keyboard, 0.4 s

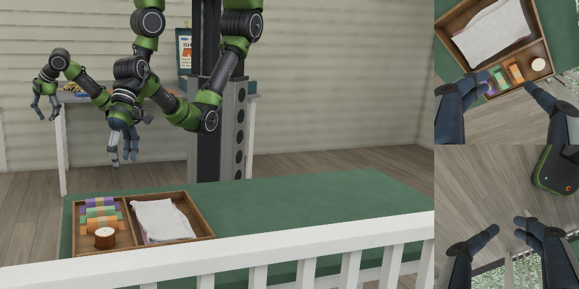R -662 371 1596, 0 100 0, 99 0 -10, 23, tips 0 -20 145, 12 19 147, -12 19 147. L -238 351 1036, 0 100 1, -24 1 -97, 55, tips 0 37 145, 12 -36 147, -12 -36 147. Base. Camera 575, 1 28 96, 100 -3 0

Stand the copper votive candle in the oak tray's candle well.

esc
